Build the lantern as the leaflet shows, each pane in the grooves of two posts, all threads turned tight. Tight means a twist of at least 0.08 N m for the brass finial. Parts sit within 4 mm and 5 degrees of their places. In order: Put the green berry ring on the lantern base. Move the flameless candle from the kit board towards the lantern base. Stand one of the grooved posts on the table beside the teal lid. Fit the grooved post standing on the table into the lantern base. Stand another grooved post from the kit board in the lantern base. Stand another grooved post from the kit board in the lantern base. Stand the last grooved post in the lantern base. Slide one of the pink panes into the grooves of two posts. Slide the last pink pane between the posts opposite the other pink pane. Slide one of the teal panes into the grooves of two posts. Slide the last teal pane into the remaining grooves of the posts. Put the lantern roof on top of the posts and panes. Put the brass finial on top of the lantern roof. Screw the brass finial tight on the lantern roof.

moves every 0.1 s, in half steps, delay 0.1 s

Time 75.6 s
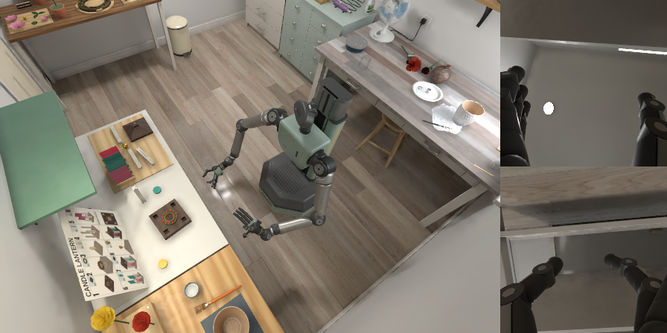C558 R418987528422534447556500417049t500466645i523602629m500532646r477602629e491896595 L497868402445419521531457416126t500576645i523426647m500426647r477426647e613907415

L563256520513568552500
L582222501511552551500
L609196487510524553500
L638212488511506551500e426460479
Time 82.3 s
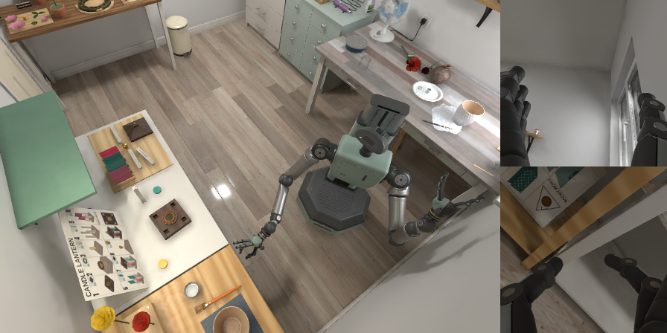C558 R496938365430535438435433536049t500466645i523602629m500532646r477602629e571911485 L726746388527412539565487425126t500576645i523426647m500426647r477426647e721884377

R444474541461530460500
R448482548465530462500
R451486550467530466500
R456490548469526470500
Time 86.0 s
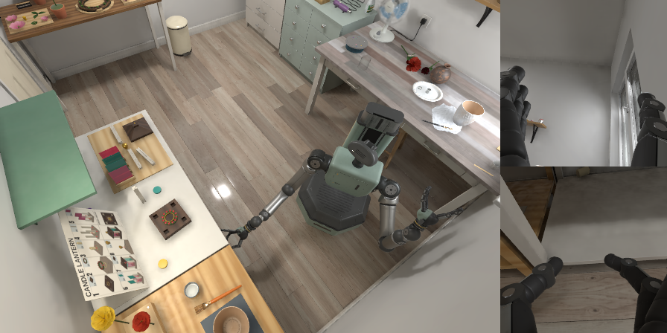C558 R475968388426544449443500582049t500466645i523602629m500532646r477602629e579949485 L726780388527412539565487425126t500576645i523426647m500426647r477426647e722919378

R500534500e498538499 L501536503e500538500
R500536500e498540499 L501538503e498540499
R502538501e500542500 L502538501e498540499
R499538502e500542500 L502540501e500542500
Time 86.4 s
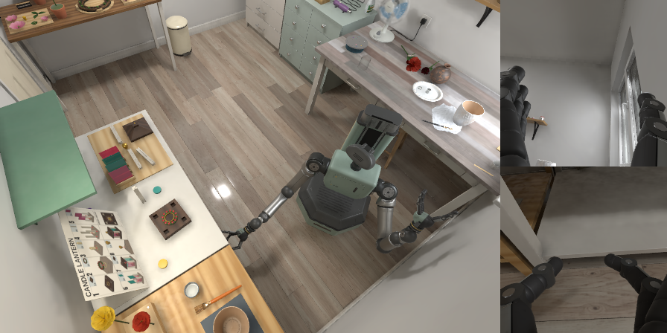C558 R475976388426544449443500582049t500466645i523602629m500532646r477602629e579957485 L726788388527412539565487425126t500576645i523426647m500426647r477426647e721928378

R499538502e501540498 L501540503e500542500
R500538500e501540498 L501540503e500542500
R503532499e498540499 L502532501e498536496
R500524500e497536501 L502524501e497528493
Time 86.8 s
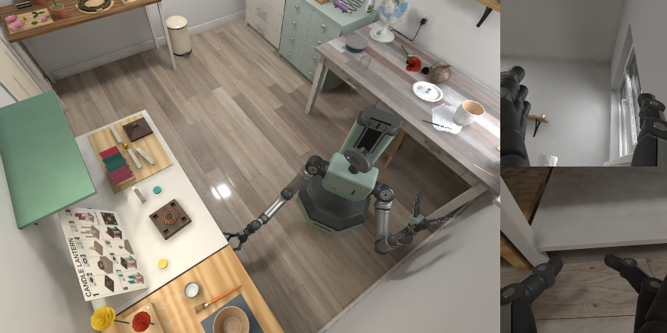C558 R475985388426544449443500582049t500466645i523602629m500532646r477602629e579966485 L726797388527412539565487425126t500576645i523426647m500426647r477426647e721936378

R499512502e498522499 L502512501e498516496
Re498506499
hold
hold
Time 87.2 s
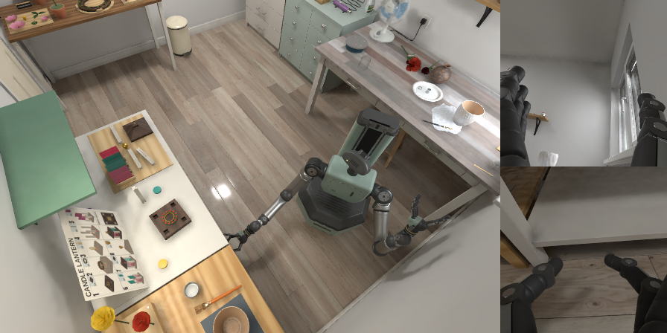C558 R475988388426544449443500582049t500466645i523602629m500532646r477602629e579969485 L726799388527412539565487425126t500576645i523426647m500426647r477426647e721938377

hold
B503498500
B508495500
B515491500
B521487500
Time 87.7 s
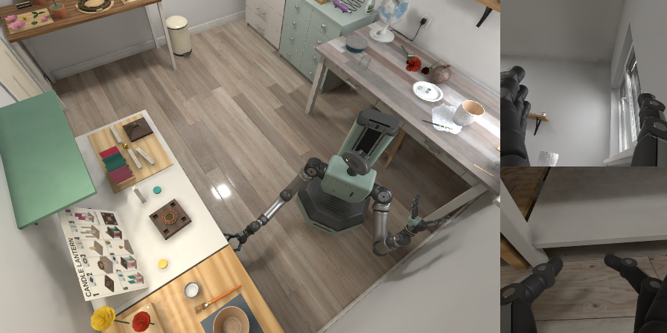C558 R472987386426544449443500582049t500466645i523602629m500532646r477602629e575969483 L723799386527412539565487425126t500576645i523426647m500426647r477426647e718938375

B527484500
L499500502 B532481500
B537478500
B542474500
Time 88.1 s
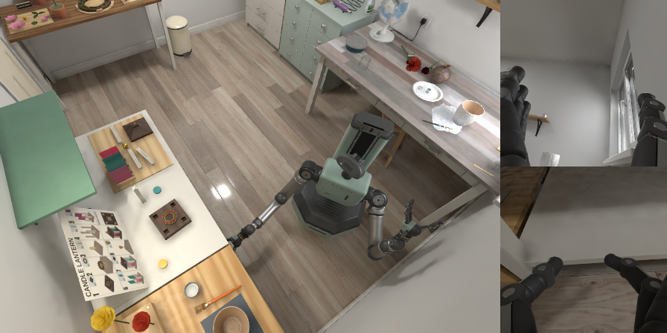C558 R461988379426544449443500582049t500466645i523602629m500532646r477602629e563969474 L712800378527412538565487425126t500576645i523426647m500426647r477426647e705938366

B548471500
B550470500
B554468501
B557466501
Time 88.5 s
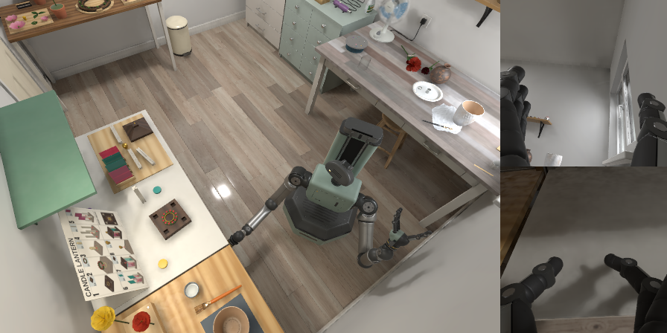C558 R441987365426544449443500582049t500466645i523602629m500532646r477602629e541969460 L692800365527412539565487425126t500576645i523426647m500426647r477426647e684938352

B559465500
B560464500
B562462500
B561463500
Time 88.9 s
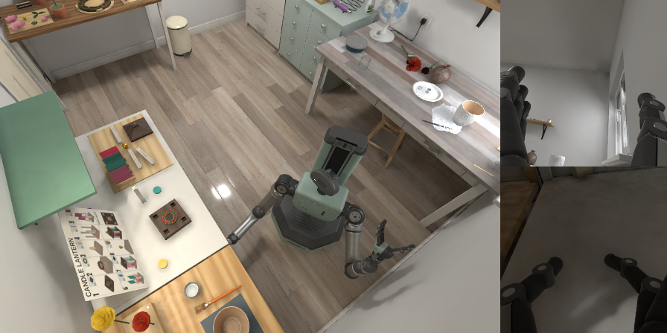C558 R412988346426544449443500582049t500466645i523602629m500532646r477602629e516969443 L663800346527412539565487425126t500576645i523426647m500426647r477426647e658938335

B562463500
B561463500
B559464500
B557466500
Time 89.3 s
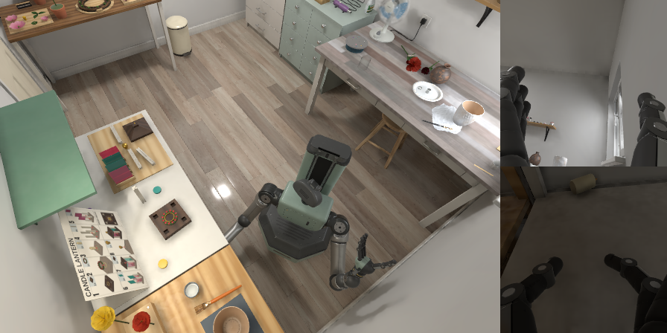C558 R390988331426544449443500582049t500466645i523602629m500532646r477602629e490969426 L641800331527412539565487425126t500576645i523426647m500426647r477426647e633938319

B554468500
B550470500
B546472500
B541475500
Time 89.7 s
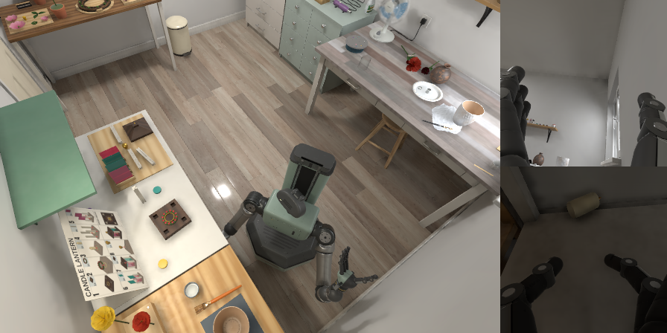C558 R367988316426544449443500582049t500466645i523602629m500532646r477602629e469969412 L618800316526412539565487425126t500576645i523426647m500426647r477426647e611938304

B537477501
B532481501
B526485500
B520488499
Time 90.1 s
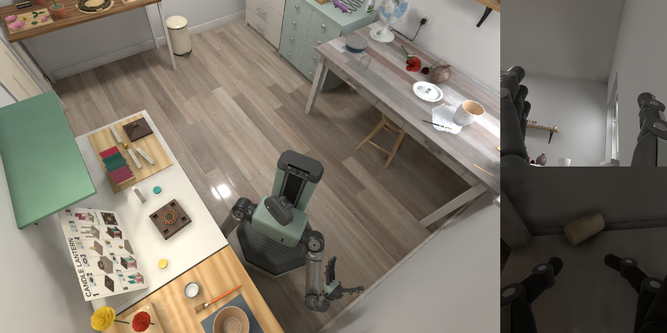C558 R353988306426544449443500582049t500466645i523602629m500532646r477602629e455969402 L604799307526412539565487425126t500576645i523426647m500426647r477426647e597938295

B514491500
B507496500
hold
hold
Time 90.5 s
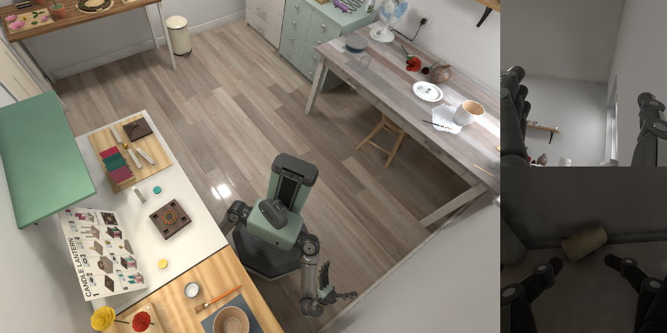C558 R347988303426544449443500582049t500466645i523602629m500532646r477602629e451969400 L598799303527412539565487425126t500576645i523426647m500426647r477426647e593938292

hold
hold
hold
hold
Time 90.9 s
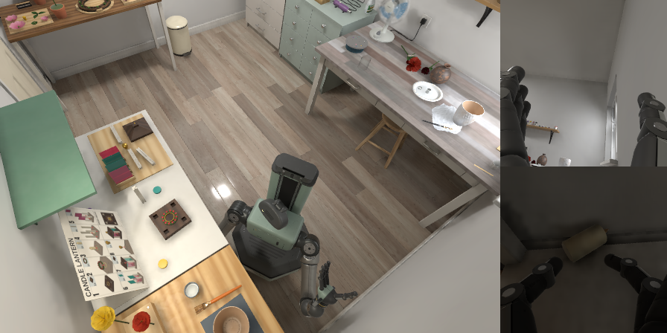C558 R348988303426544449443500582049t500466645i523602629m500532646r477602629e451969400 L599800303527412539565487425126t500576645i523426647m500426647r477426647e594938293

R498498499499498502500t500496500m500504500
R496500500501496503500t500493500m500507500
R493502500500492504500t500490500m500510500
R490504496499490506500t500488500m500512500
R489506495500488507500t500487500m500512500
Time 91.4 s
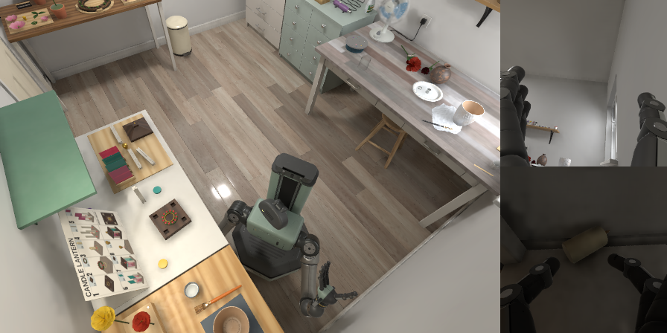C558 R346989303427542445439498579066t500458645i523602629m500541646r477602629e450969401 L599800303527412539565487425126t500576645i523426647m500426647r477426647e594938293

R489504495500488507500
R488504497499488509500t500494500
R488504497499486509500
R488504497500486507500
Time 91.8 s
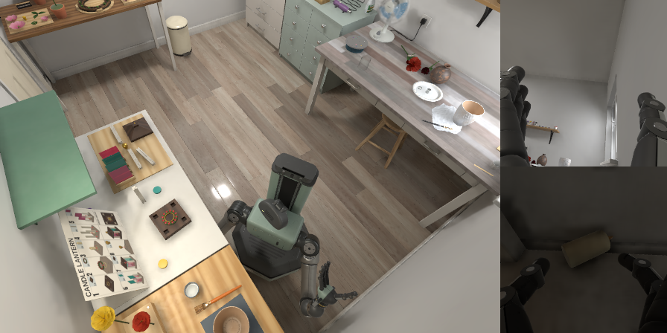C558 R344990302430538440433494574083t500449645i523602629m500549646r477602629e447967403 L599800303527412539565487425126t500576645i523426647m500426647r477426647e594938293

R489504495500486507500
R489502495499488509500
R488504497498488508500
R488504497499486506500
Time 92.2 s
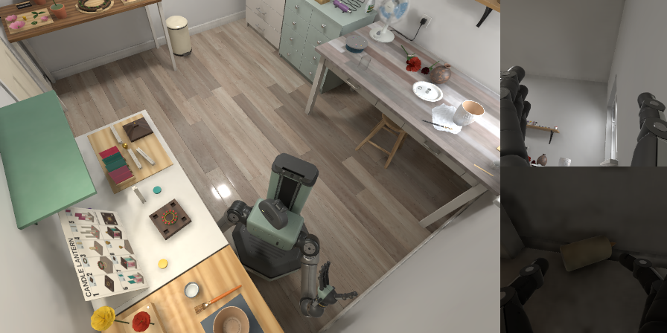C558 R341991301434534433427490567083t500449645i523602629m500550646r477602629e443965404 L599800303527412539565487425126t500576645i523426647m500426647r477426647e594938293

R489504498500488507500
R494502499500492504500
R496500500500496504500
hold
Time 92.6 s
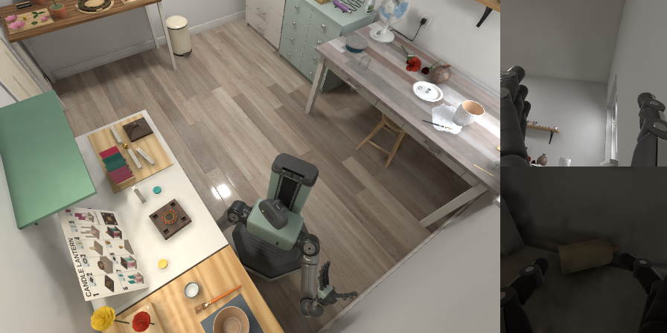C558 R339992300438531428422488562083t500449645i523602629m500550646r477602629e440964404 L599800303527412539565487425126t500576645i523426647m500426647r477426647e594938293

R501500498500498500500
hold
R500496500
hold
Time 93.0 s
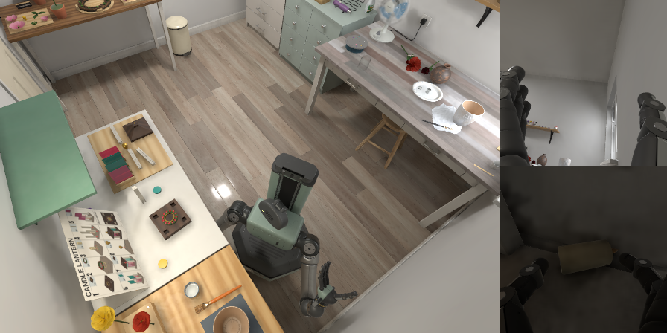C558 R339992300439531427422487561083t500449645i523602629m500550646r477602629e440963404 L599800303527412539565487425126t500576645i523426647m500426647r477426647e594938293

hold
Rt500498500m500502500
Rt500497500m500503500
hold
hold
hold
Rt500499500
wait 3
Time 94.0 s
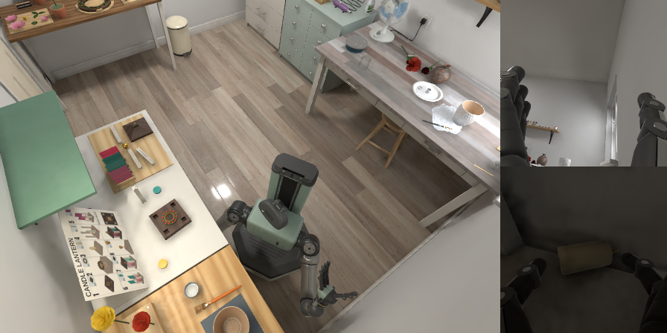C558 R339992300438531427422487561089t500446645i523602629m500552646r477602629e440963404 L599800303527412539565487425126t500576645i523426647m500426647r477426647e594938293

hold
R498498499
R498500496
R495502492
R494506491
R492506490
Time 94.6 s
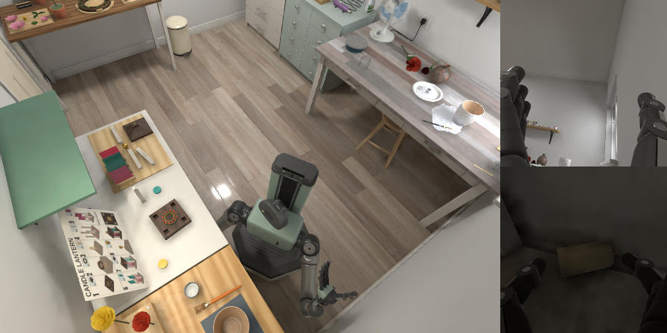C558 R338993299438531427422487561089t500446645i523602629m500552646r477602629e439962402 L599800303527412539565487425126t500576645i523426647m500426647r477426647e594938293

R492504490
R492502490500498500500
R491504492
R493504493
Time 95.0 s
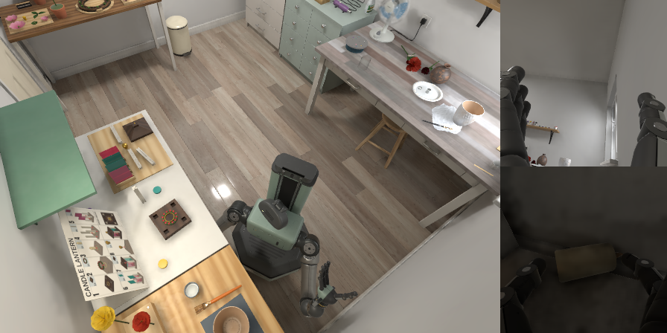C558 R336995297439531427421487560089t500446645i523602629m500552646r477602629e437960399 L599800303527412539565487425126t500576645i523426647m500426647r477426647e594938293

R496502495
R497498498
hold
hold
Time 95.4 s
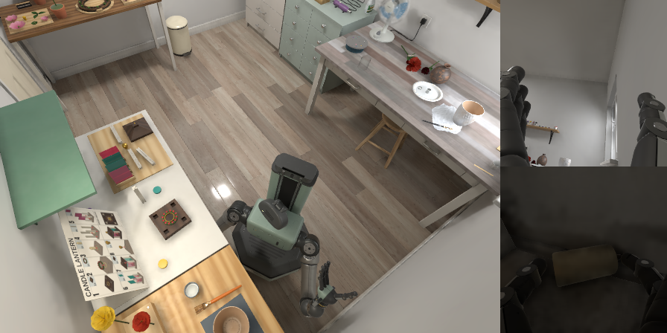C558 R335995296439531427421487560089t500446645i523602629m500552646r477602629e436959398 L599800303527412539565487425126t500576645i523426647m500426647r477426647e594938293

R500498500
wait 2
Rt500504500m500496500
Rt500506500m500494500
Rt500505500
Rm500494500
Rt500502500m500494500
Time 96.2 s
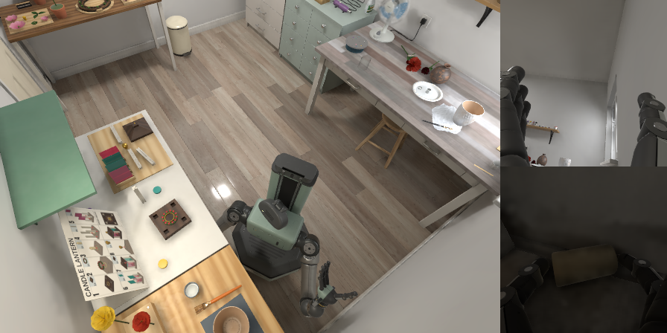C558 R335995296439531427421487560079t500450645i523602629m500547646r477602629e436959398 L599800303527412539565487425126t500576645i523426647m500426647r477426647e594938293

Rt500502500m500494500
Rt500503500m500494500
Rt500504500m500495500
Rt500504500m500499500
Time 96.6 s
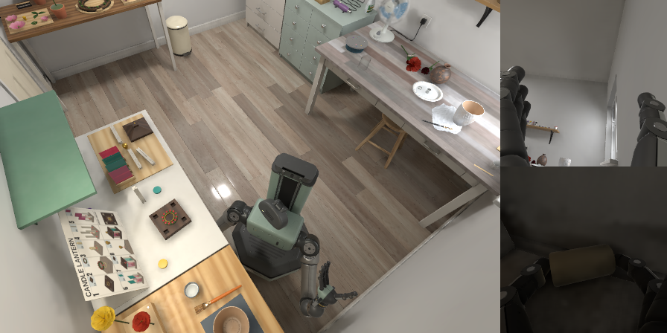C558 R335995296439531427421487560072t500452645i523602629m500541646r477602629e436959398 L599800303527412539565487425126t500576645i523426647m500426647r477426647e594938293

Rt500502500i500499501m500496500r500499501
Ri500497503m500495500r500496504
R503496502t500502500i500496503m500494500r500494505
R507496504i500496503
R507494507t500503500r500497502
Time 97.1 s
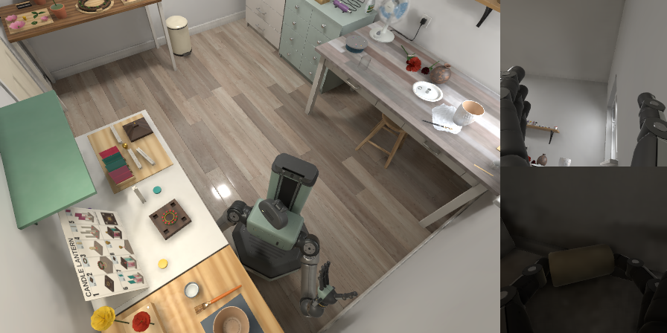C558 R336995296439531427421487560070t500452645i523598633m500540646r477597634e437960398 L599800303527412539565487425126t500576645i523426647m500426647r477426647e594938293

R511492509i500495503r500497502
R515490509i500495503r500497502
R517488510
R516486512
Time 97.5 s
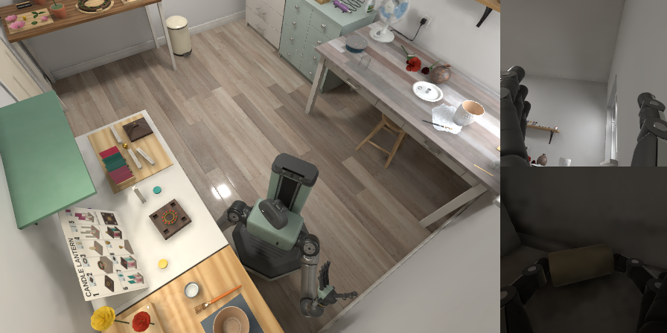C558 R339994298439531427421487560070t500452645i523593636m500540646r477594636e439963402 L599800303527412539565487425126t500576645i523426647m500426647r477426647e594938293

R516488512
R514490508
R507492504
hold
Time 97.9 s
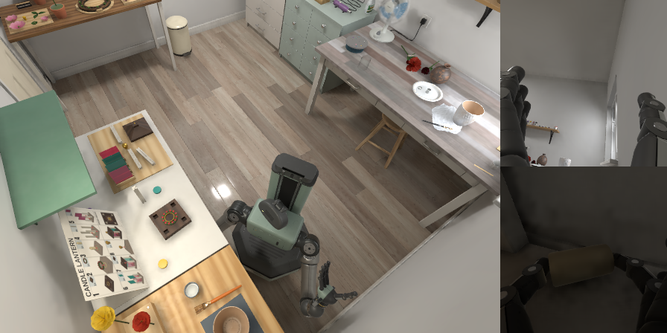C558 R341992300439531427421487560070t500452645i523593636m500540646r477594636e441965405 L599800303527412539565487425126t500576645i523426647m500426647r477426647e594938293

hold
R503494502t500504500m500493499r500499501
R507492504t500508500i500498502m500488499r500495503
R510488506i500496503r500493504
R512484507t500509500i500495503m500487499r500493504
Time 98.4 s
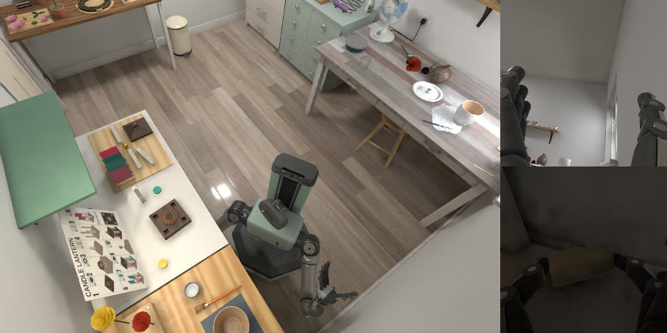C558 R342992301439531427421487560069t500452645i523592637m500539646r477591638e442965407 L599800303527412539565487425126t500576645i523426647m500426647r477426647e594938293

R513482510i500493504r500493504
R511484509t500509500i500493504r500494503
R509486508r500494503e501502514
R507490504i500495503r500495503
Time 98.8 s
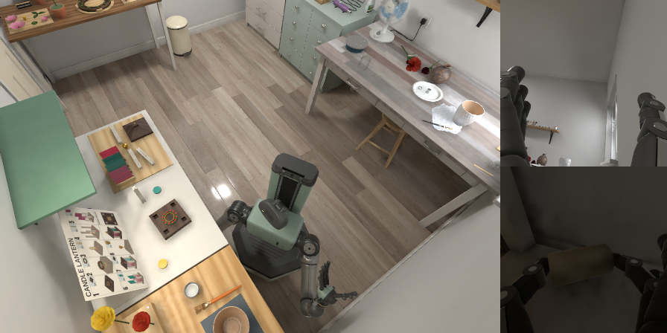C558 R345988302439531427421487560069t500453645i523585641m500539647r477583642e443966410 L599800303527412539565487425126t500576645i523426647m500426647r477426647e594938293

R503492502i500495503
Ri500495503r500497502
hold
hold
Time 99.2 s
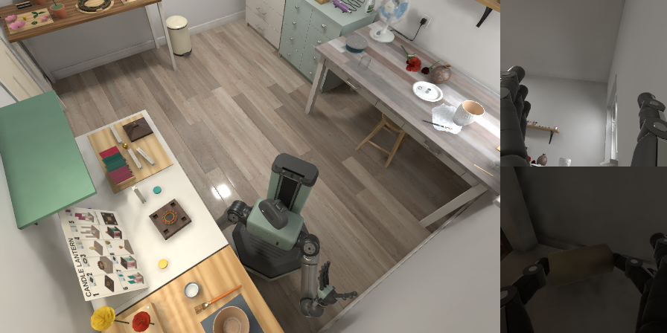C558 R345988303439531427421487560069t500453645i523579644m500539647r477579645e443967410 L599800303527412539565487425126t500576645i523426647m500426647r477426647e594938293

B498501500
B492504500
B484509500
B476514500
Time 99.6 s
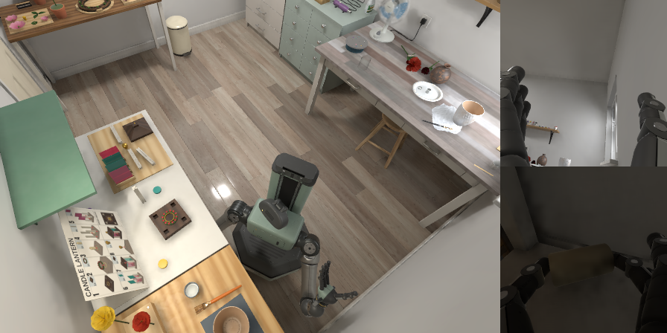C558 R347988304439531427421487560069t500453645i523578645m500539647r477578645e446967413 L600800305526412539565487425126t500576645i523426647m500426647r477426647e597938295

B468518500
B461521500
B455525500
B450527500
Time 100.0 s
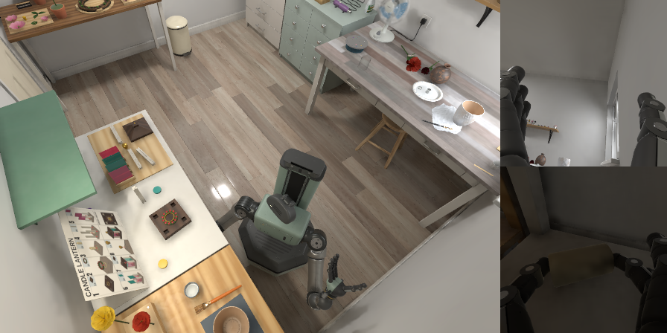C558 R361988314439531427421487560069t500453645i523578645m500539647r477578645e461967423 L614799315527412539565487425126t500576645i523426647m500426647r477426647e611938305

B445530500
B442532500
B441533500
B440533500
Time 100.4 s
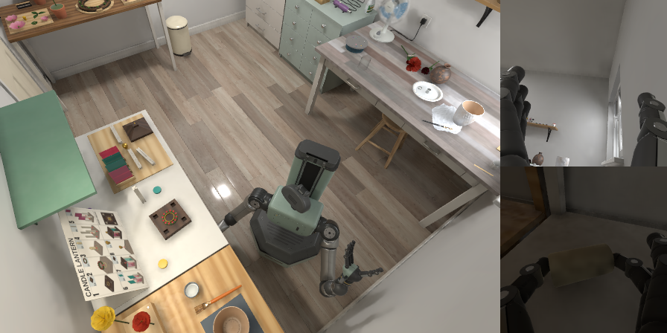C558 R383988330439531427421487560069t500453645i523578645m500539647r477578645e484967440 L637799331527412539565487425126t500576645i523426647m500426647r477426647e634938322

B439533500
B441532501
B444531501
B448529500
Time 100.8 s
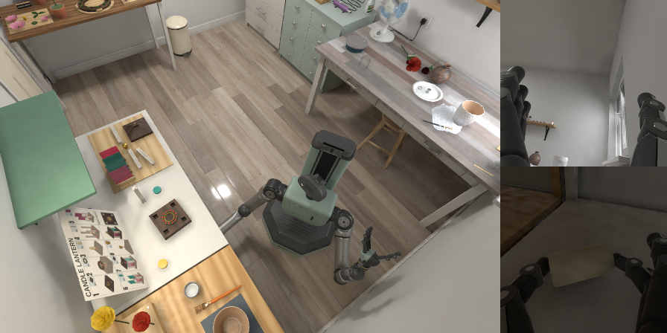C558 R407988347439531427421487560069t500453645i523578645m500539647r477578645e508967457 L661800348526412539565487425126t500576645i523426647m500426647r477426647e659938339

B453526500
B458523500
B465519500
B472515500
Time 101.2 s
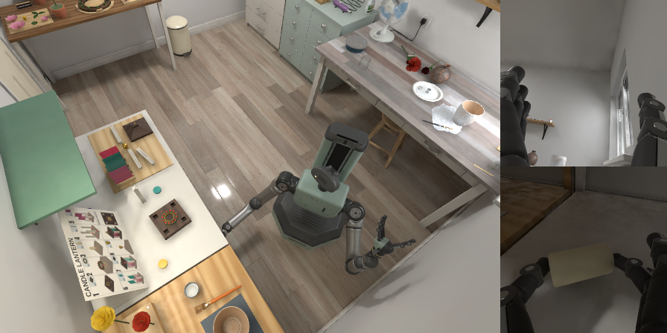C558 R426988360439531427421487560069t500453645i523578645m500539647r477578645e525967469 L679800361527412539565487425126t500576645i523426647m500426647r477426647e676938352

B480511500
B488507500
B494502500
B492499500
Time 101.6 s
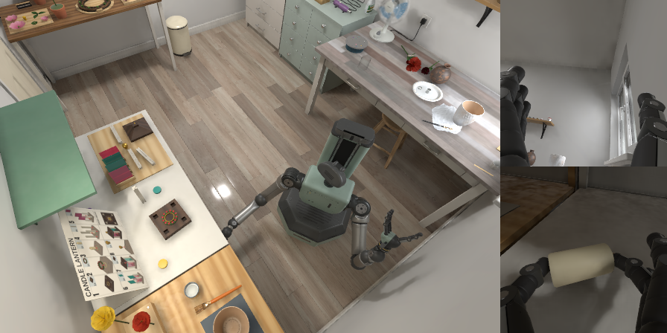C558 R433988366439531427421487560069t500453645i523578645m500539647r477578645e531967473 L686800367527412539565487425126t500576645i523426647m500426647r477426647e681938356

B481497500
B468495500
B456494500
B448493500
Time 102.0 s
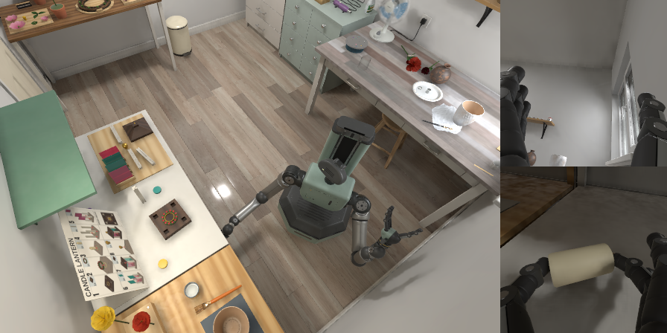C558 R436988378439531427421487560069t500453645i523578645m500539647r477578645e534967486 L690800379527412539565487425126t500576645i523426647m500426647r477426647e685938368

B443492500
B439491500
B437491500
B437491500
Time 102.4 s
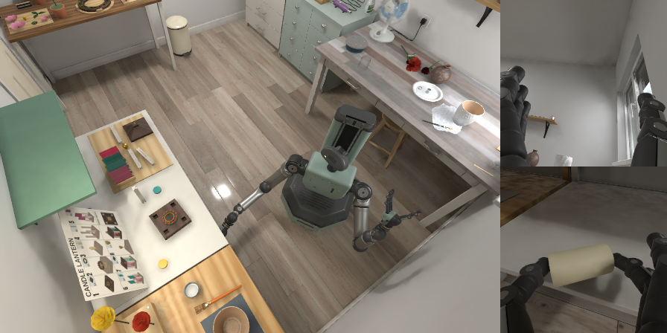C558 R443988400439531427421487560069t500453645i523578645m500539647r477578645e542967511 L697800401526412539565487425126t500576645i523426647m500426647r477426647e693938393

B440492500
B445493499
B454494499
B464495500
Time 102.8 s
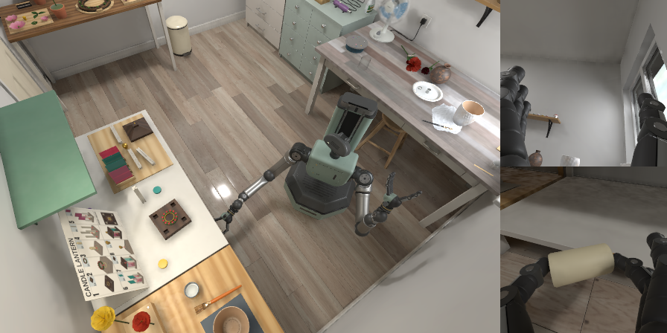C558 R451988424439531427421487560069t500453645i523578645m500539647r477578645e549967534 L704799425527412539565487425126t500576645i523426647m500426647r477426647e700938416

B475496501
B487498500
hold
hold
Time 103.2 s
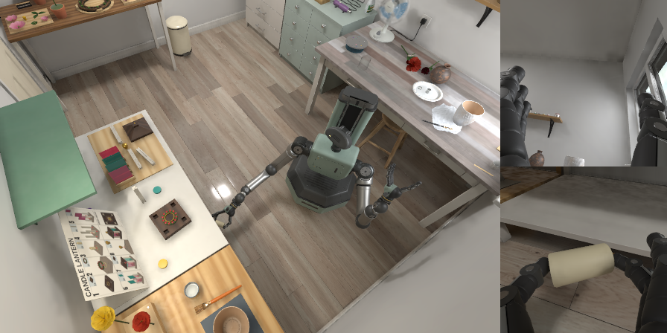C558 R453988433439531427421487560069t500453645i523578645m500539647r477578645e551967541 L707800434527412538565487425126t500576645i523426647m500426647r477426647e702938423

hold
hold
hold
hold
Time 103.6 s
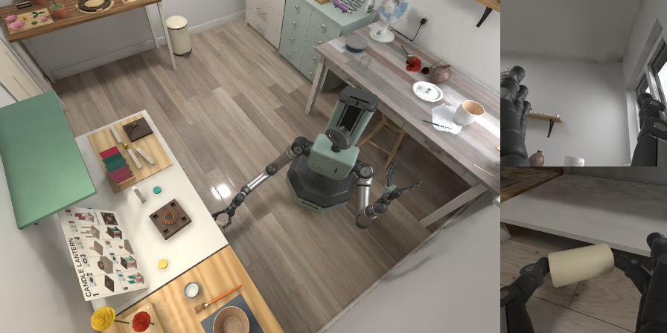C558 R453988433439531427421487560069t500453645i523578645m500539647r477578645e551967540 L707800433527412539565487425126t500576645i523426647m500426647r477426647e702938423

hold
R500494500 L502496501
R500486500e500490500 L502490501e500492500
R500478500e500480500 L502482501e499484502
R500474500e501474498 L502476501e501478503
